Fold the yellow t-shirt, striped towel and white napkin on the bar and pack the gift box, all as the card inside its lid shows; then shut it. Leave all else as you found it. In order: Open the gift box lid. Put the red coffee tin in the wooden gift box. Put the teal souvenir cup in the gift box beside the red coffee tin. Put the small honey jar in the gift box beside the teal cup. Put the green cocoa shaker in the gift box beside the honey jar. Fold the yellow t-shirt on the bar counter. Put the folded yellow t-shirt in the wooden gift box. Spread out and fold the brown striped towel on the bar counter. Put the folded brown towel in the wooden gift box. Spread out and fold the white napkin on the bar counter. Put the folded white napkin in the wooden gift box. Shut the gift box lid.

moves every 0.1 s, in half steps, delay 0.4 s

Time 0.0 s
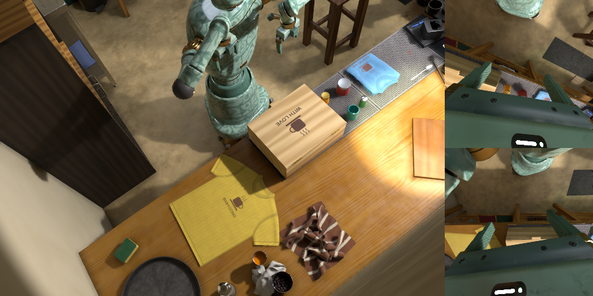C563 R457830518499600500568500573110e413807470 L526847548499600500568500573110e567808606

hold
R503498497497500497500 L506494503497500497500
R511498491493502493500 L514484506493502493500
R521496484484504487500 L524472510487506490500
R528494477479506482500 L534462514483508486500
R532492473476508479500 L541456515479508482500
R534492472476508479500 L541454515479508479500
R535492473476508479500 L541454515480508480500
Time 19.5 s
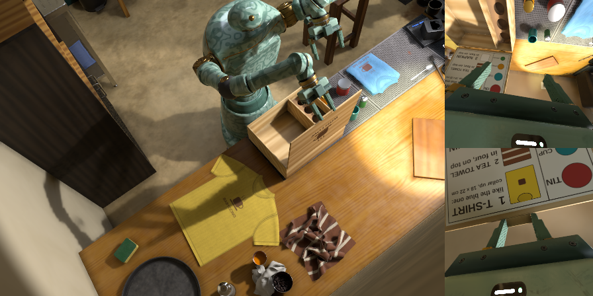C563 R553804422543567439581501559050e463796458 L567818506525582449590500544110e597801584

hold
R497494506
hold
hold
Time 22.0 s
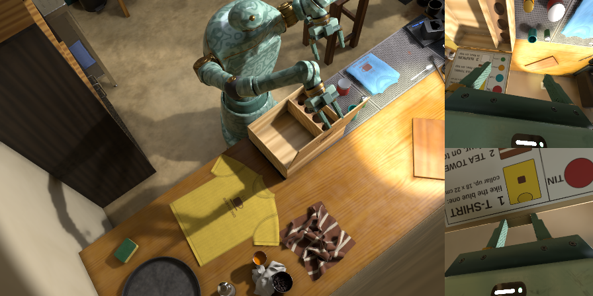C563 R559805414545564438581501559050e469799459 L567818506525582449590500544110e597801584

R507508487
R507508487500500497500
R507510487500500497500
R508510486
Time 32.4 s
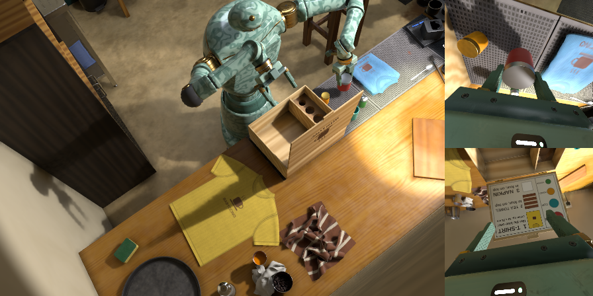C563 R516813452550567445574500567109e426794451 L593884517512598483581500559061e606831596

L471460432
L467478425
L463490421
L462498420
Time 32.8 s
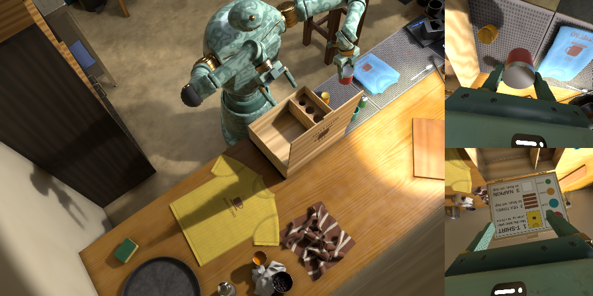C563 R516813452550567445574500567109e426794451 L591867513512598484581500559061e605824590

L463500418
L463500418
L463500418
L461500417
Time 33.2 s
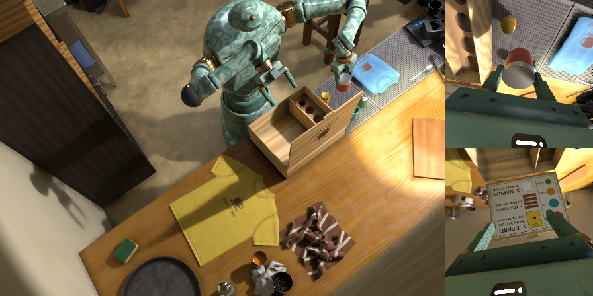C563 R516813452550567445574500567109e426794451 L585861498512598484581499559061e603818573

L461500417
L463500418
L464502420
L470514431
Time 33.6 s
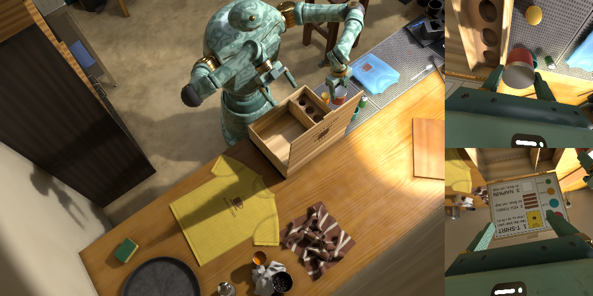C563 R516813452550567445574500567109e426794451 L578861480512598484581499559061e597817556

L477530449
L489540472
L497540492
L500524500
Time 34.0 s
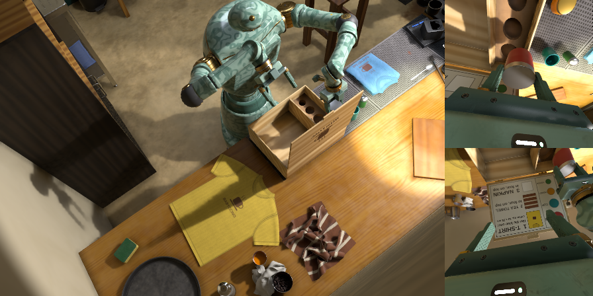C563 R516813452550567445574500567109e426794451 L570861463512598484581499559061e587816539

hold
hold
hold
L501502501
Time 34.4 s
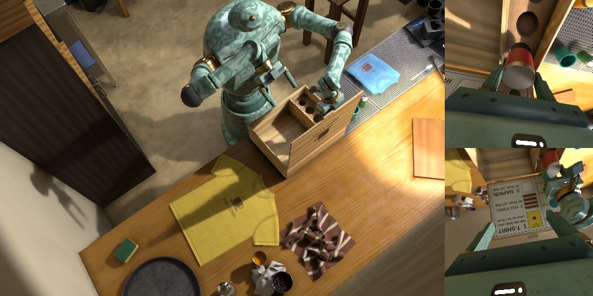C563 R516813452550567445574500567109e426794451 L567869456512598484581500559061e582820533

L501506501
L500510500
L500510500
L500510500
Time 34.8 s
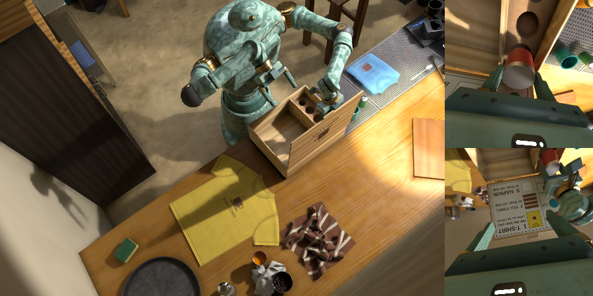C563 R516813452550567445574500567109e426794451 L567870456512598484581500559061e583821533

L501510499
L501510499497500500500
L500510500
L499510501
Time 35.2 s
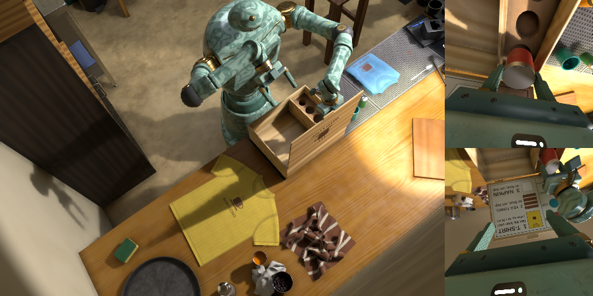C563 R516813452550567445574500567109e426794451 L567872455512598484581500559061e583822533

L500510500
L500510500
L501510501
L500510503
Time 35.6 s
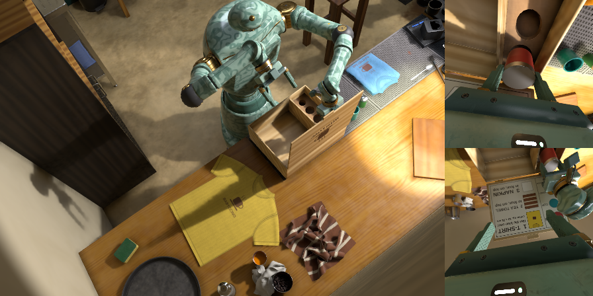C563 R516813452550567445574500567109e426794451 L568875455512598482581500559061e584824533

L499510501
L499510501
L500510500
L500510500
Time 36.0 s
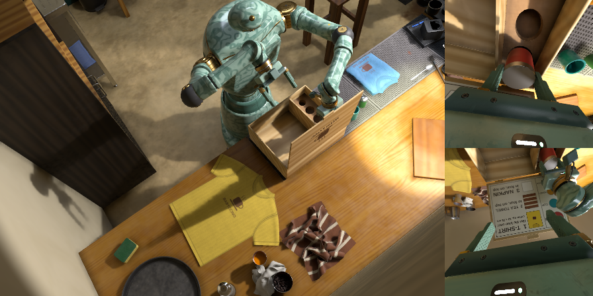C563 R516813452550567445574500567109e426794451 L568877455512598483581500559061e584825533

L499508501
L499510501
L499510501
L499510501
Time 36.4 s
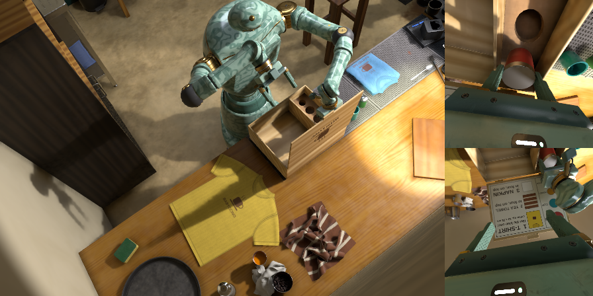C563 R516813452550567445574500567109e426794451 L568880455512598482581500559061e584827533

L499510501
L501510501
L501510501
L500508500
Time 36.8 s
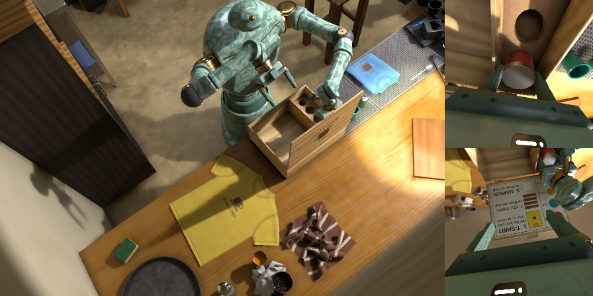C563 R516813452550567445574500567109e426794451 L568882455512598483581500559061e584828533

L499498501
hold
hold
hold
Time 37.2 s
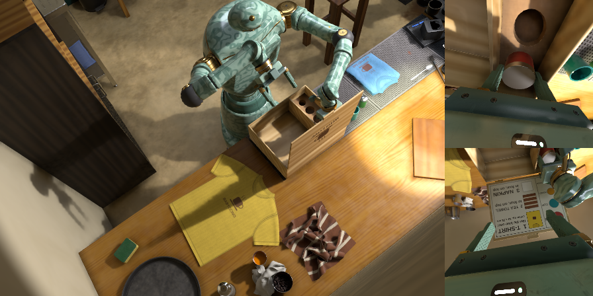C563 R516813452550567445574500567109e426794451 L568884455512598482581500559061e584829533

hold
hold
L499498501500500500510
L499498501500500500506
hold
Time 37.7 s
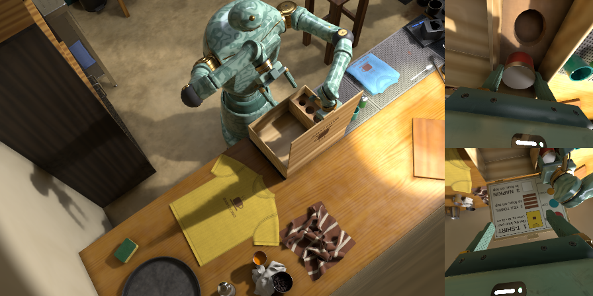C563 R516813452550567445574500567109e426794451 L568884455512598482581500559061e584829533

hold
hold
hold
L501482501
L501464501501498499505
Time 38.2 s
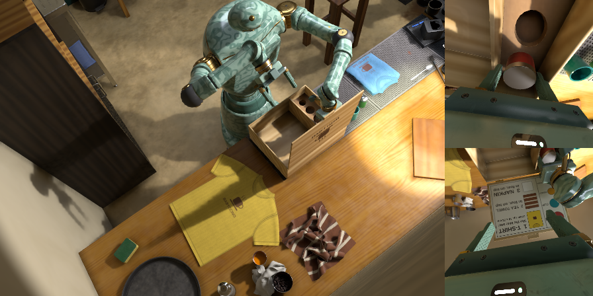C563 R516813452550567445574500567109e426794451 L568884455512598483581500559067e584829533

L506444508
L510436516501500501509
L526444528
L541464538
L554486545
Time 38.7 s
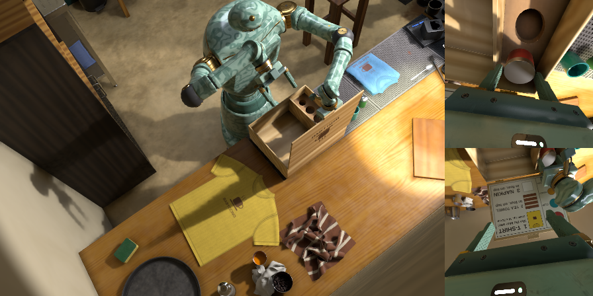C563 R516813452550567445574500567109e426794451 L568880455513598483581500559067e584827533

L562500548
L562506548
L562506548
L564506549
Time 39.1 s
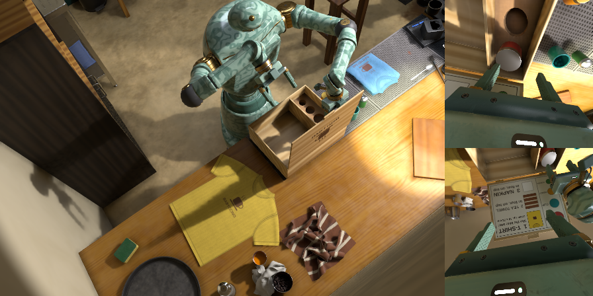C563 R516813452550567445574500567109e426794451 L575870461512598483581500559076e587821538

L562506548
L555514541
L545528534
L526550520e514532520
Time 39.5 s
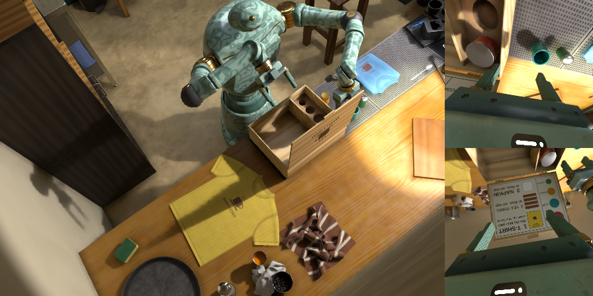C563 R516813452550567445574500567109e426794451 L588871471512598483581500559076e595821550

L509568508e510544507
L500578500
L500576500
L499562501
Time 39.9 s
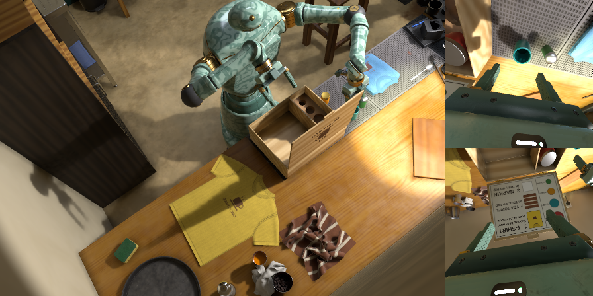C563 R516813452550567445574500567109e426794451 L598876479512598483581500559076e600823560

L499546501
L499524501
hold
hold
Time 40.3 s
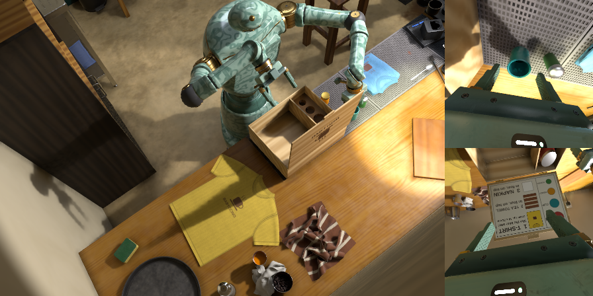C563 R516813452550567445574500567109e426794451 L599892480512598484581500559076e602832560

hold
L500498500500500500495
hold
hold
L499498501500500500495
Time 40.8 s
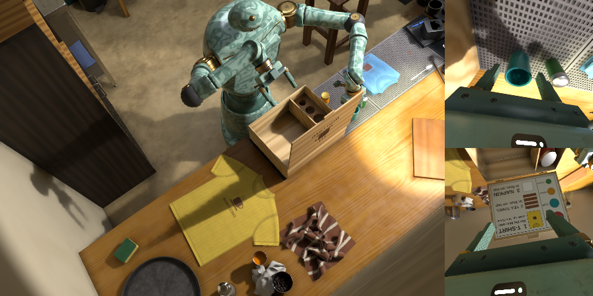C563 R516813452550567445574500567109e426794451 L599896480512598484581500559076e602835560

hold
L499500501500500500495
hold
L500500500500500500495
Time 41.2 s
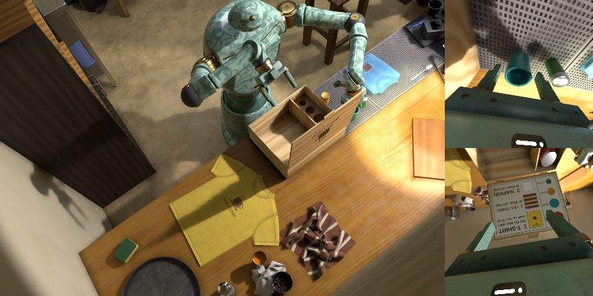C563 R516813452550567445574500567109e426794451 L599896480512598484581500559071e602835560

hold
L499498501499500499495
hold
L499498501500500500495
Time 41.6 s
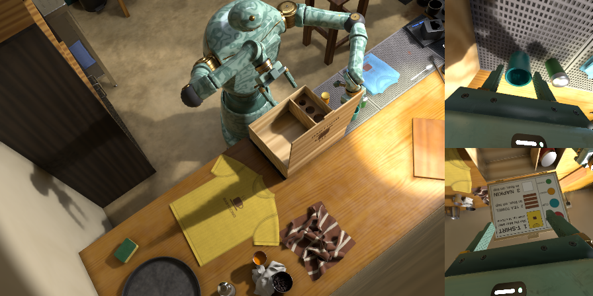C563 R516813452550567445574500567109e426794451 L599896480512598484581500559061e602835560

hold
hold
hold
hold
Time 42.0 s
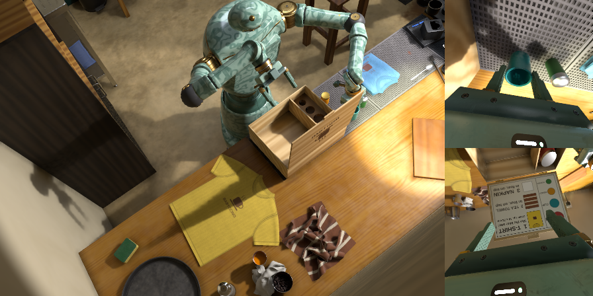C563 R516813452550567445574500567109e426794451 L599896480513598483581500559052e602835560

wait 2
L500480500
L500458500
L499432501
L497414503
L499406501
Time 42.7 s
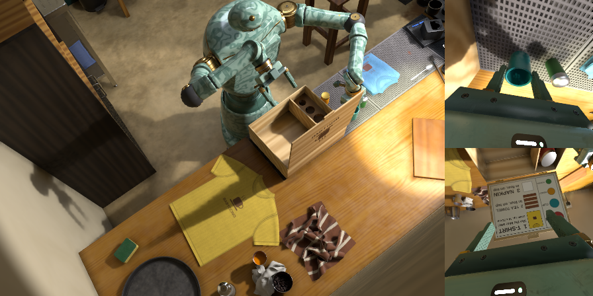C563 R516813452550567445574500567109e426794451 L598896480512598483581500559051e602835560

L497404500
L490410499
L477416497
L453440490
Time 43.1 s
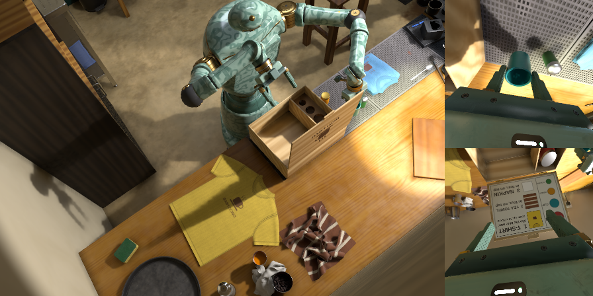C563 R516813452550567445574500567109e426794451 L599884480512598483581500559051e601829561

L431466485
L416486482
L412496481
L409500481
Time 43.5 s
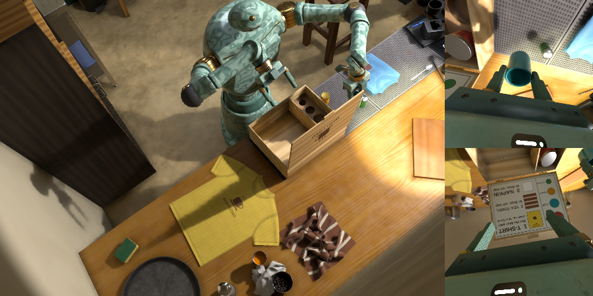C563 R516813452550567445574500567109e426794451 L596865479512598483581500559051e599819560

L408500482e476504456
L409498481
L414506482
L436534488
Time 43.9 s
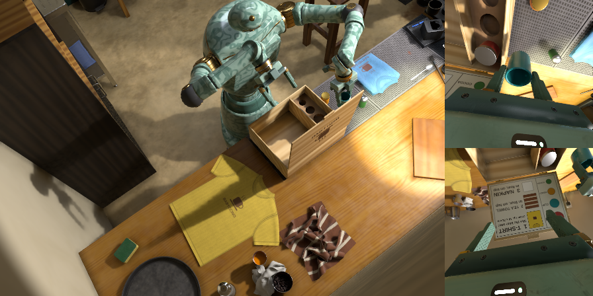C563 R516813452550567445574500567109e426794451 L581861475512598483581500559051e595815553

L463560492
L486564497
L496550501
L499526501
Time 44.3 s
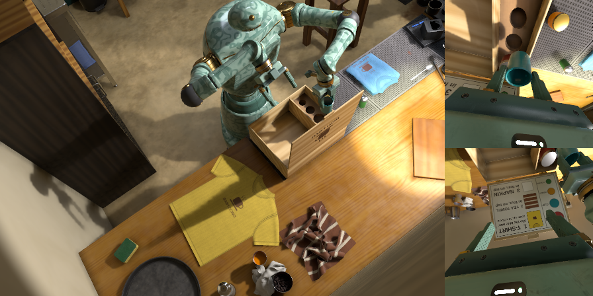C563 R516813452550567445574500567109e426794451 L562861471512598484581500559051e589815543

L500508500
hold
hold
L500498503
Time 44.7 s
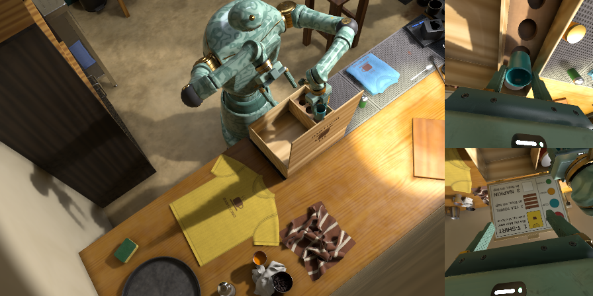C563 R517813452550567445574500567109e426794451 L557873470512598484581500559051e589821540

L500502503
L499506504
L499510504
L500510503
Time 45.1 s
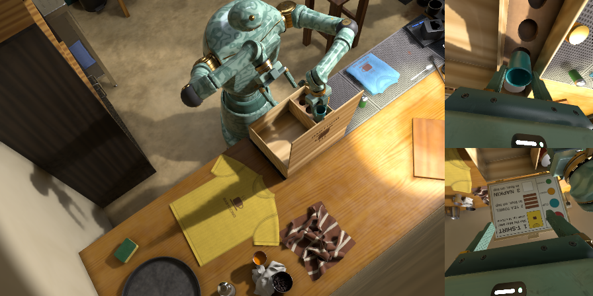C563 R516813452550567445574500567109e426794451 L557875470512598483581500559051e589822540

L500510500
L499510501
L499510501
L500510503
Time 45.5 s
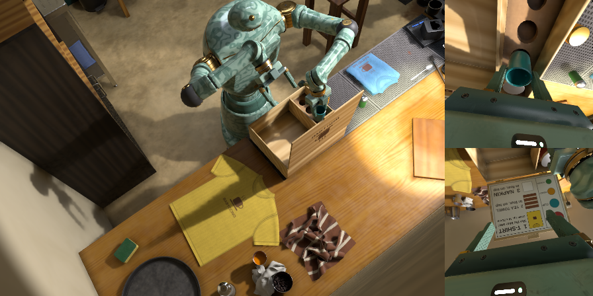C563 R516813452550567445574500567109e426794451 L557876470512598483581500559051e589823540

L501510501
L500510500
L499512501
L499512501
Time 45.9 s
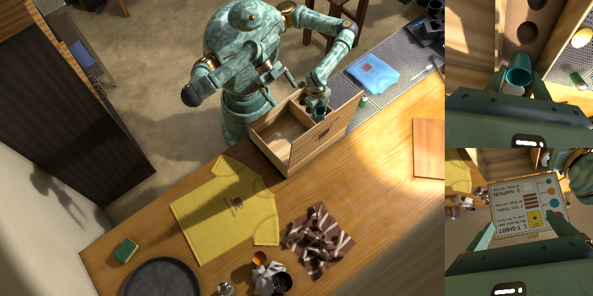C563 R516813452550567445574500567109e426794451 L557879470512598483581500559051e589824540

L499510501500502500500
L499510501
L499510501
L499510501
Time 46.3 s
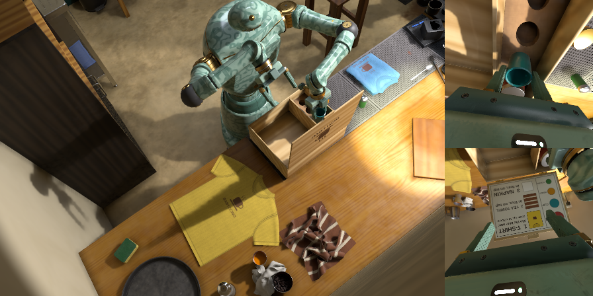C563 R516813452550567445574500567109e426794451 L557882470512598483581500559051e590826540

L499510501
L499510501
L499498501
hold
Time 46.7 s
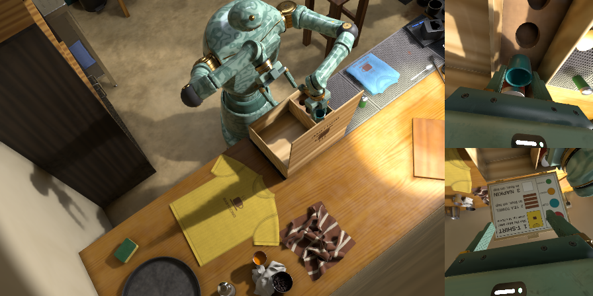C563 R516813452550567445574500567109e426794451 L557884470512598483581500558051e590827540

hold
hold
hold
hold
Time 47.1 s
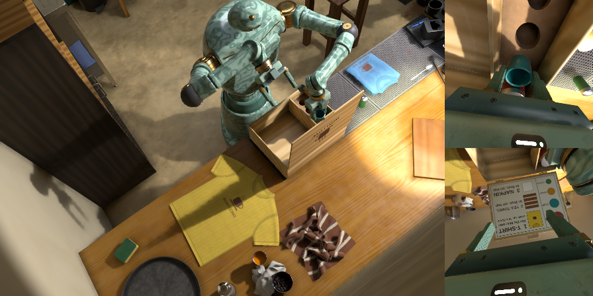C563 R516813452550567445574500567109e426794451 L557885470512598483581500558051e590828540

L499498501500500500510
L499498501500500500508
hold
hold
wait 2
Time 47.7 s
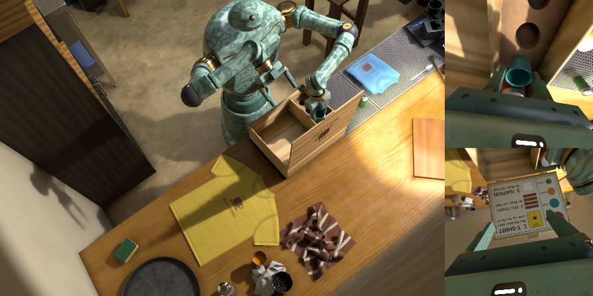C563 R516813452550567445574500567109e426794451 L557885470512598483581500558062e590828540

L500484503
L501466501
L506446506500498500500
L511436511
L518446527
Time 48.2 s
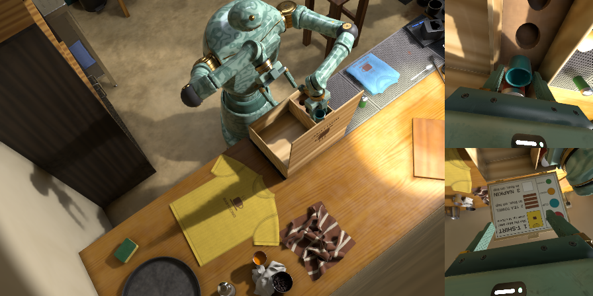C563 R516813452550567445574500567109e426794451 L557884470512598483581500558059e590828540

L524464544
L523484559
L521496569
L522502575
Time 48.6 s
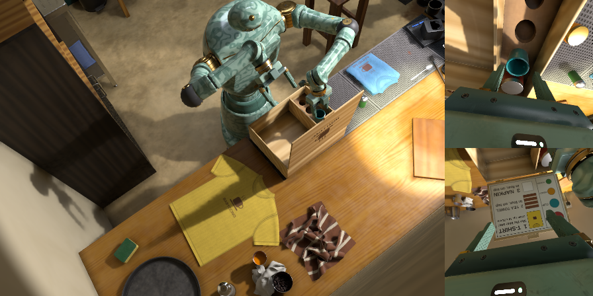C563 R516813452550567445574500567109e426794451 L558875471512598483581500559059e590822541

L520504576
L520506576
L520508571
L516520558
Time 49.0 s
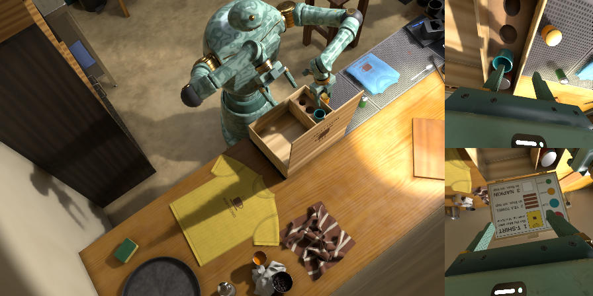C563 R516813452550567445574500567109e426794451 L563870482512598483581500559059e596819552

L510536541
L506556523
L501570507
L500576500e506548494
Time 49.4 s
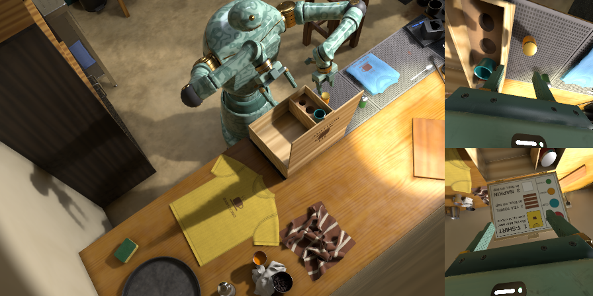C563 R516813452550567445574500567109e426794451 L567871498512598483581500559059e602820566

L500574500
L500560500
L499542501
L499522501
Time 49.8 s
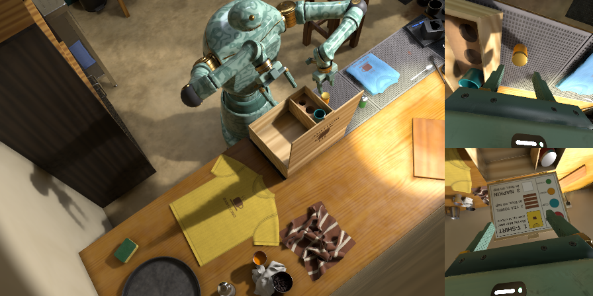C563 R516813452550567445574500567109e426794451 L569882503512598483581500559059e604826571

hold
hold
hold
L500498500500500500495
